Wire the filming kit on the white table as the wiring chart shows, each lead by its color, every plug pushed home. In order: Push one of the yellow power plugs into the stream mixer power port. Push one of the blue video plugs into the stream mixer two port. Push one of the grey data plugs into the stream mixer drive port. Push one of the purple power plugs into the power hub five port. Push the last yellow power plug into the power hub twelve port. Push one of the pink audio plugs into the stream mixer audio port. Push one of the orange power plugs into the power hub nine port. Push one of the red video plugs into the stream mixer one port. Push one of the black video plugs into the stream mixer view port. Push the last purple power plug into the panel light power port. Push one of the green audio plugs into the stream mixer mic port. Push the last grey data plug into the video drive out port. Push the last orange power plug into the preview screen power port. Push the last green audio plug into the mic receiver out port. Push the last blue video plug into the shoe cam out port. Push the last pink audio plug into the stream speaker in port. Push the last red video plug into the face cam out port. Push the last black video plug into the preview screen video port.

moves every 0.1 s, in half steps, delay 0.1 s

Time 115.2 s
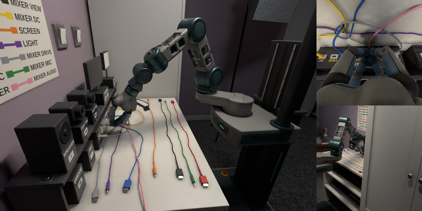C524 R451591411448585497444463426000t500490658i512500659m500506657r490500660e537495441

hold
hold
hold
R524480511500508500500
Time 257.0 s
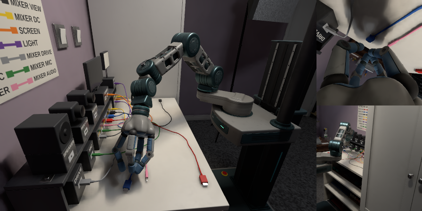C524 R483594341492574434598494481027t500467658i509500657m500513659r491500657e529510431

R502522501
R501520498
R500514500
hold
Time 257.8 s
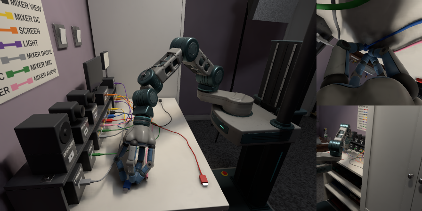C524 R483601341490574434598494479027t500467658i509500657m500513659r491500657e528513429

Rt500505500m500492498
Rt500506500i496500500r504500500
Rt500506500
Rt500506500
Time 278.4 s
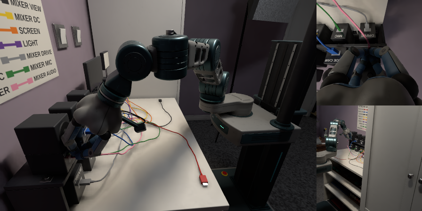C524 R452565329444583496447460425000t500490659i512500659m500507657r491500658e535513381

R500498500t500507493i483500489
Rt500486498i506500500
Rt500487498i507500500
Rt500488500i505500500
R500502500t500501501i501500499
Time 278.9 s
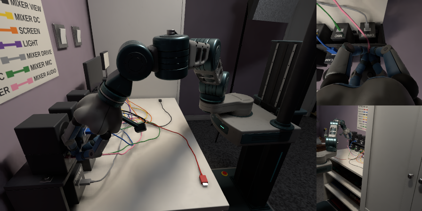C524 R452565329443582496447460425009t500479656i517500659m500507657r491500658e536513381

R499502502t500506501i498500499
R499500502i496500499
Ri494500499
Rt500502501i493500499
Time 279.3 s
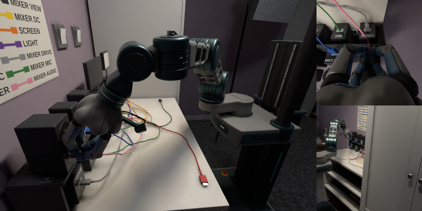C524 R452565329443582496447460425005t500483657i516500658m500507657r491500658e536513381

Ri493500498
Rt500501500i497500498
Ri500500499
Ri501500499
hold
R502498501i500500499
R513486501i499500499
R528474502500498500500
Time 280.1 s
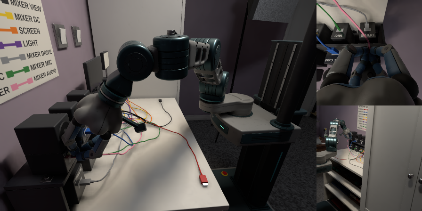C524 R453565329443582496447460425004t500484658i516500658m500507657r491500658e536513381

R554470508502492501500i499500499
R574472513503484504500
R572488516502474505500
R559504517504466506500
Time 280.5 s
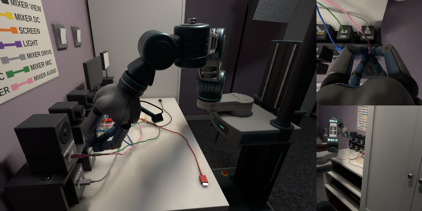C524 R465559331442581492454459421004t500484658i516500657m500507657r491500658e542506388

R550516517506464507500
R551516513504464506500
R551516513504462506500
R549514514504462506500
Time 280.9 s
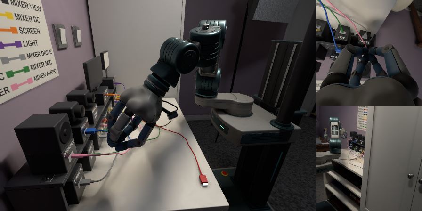C524 R476562334441578479479460411004t500484658i516500657m500507657r491500658e548499405

R549514514504462506500
R550514515503462508500
R550516517505464509500
R548516516506464507500
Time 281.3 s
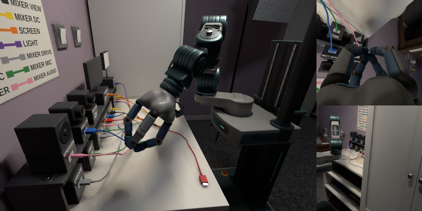C524 R487565336444575465507462408004t500484658i516500657m500507657r491500658e552494418

R547514513504462506500
R547514513504462506500
R548514516503464508500
R549516514505464509500
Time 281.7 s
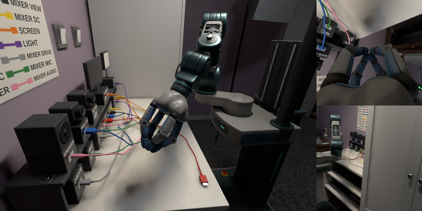C524 R497568339450573453534467412004t500484658i516500657m500507657r491500658e556491428

R549514514506462507500
R549514514504462506500e512500536
R547514513503464508500
R549514514505464509500
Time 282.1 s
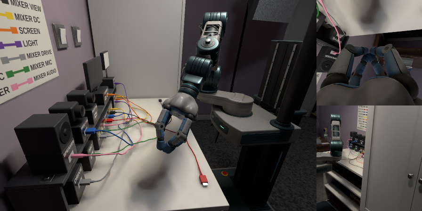C524 R508571342460572443558472424004t500484658i516500657m500507657r491500658e559490436

R548514511506462507500
R547514513504462506500
R546514515503462508500
R547516513505464509500
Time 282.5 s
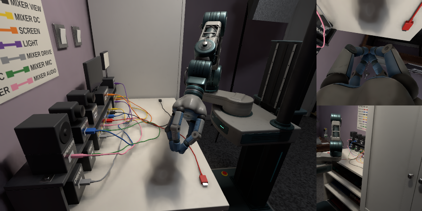C524 R518574344472571436579479442004t500484658i516500657m500507657r491500658e560489441

R547514513505464509500
R547514513504462506500
R547514513504462506500
R547516513505462509500
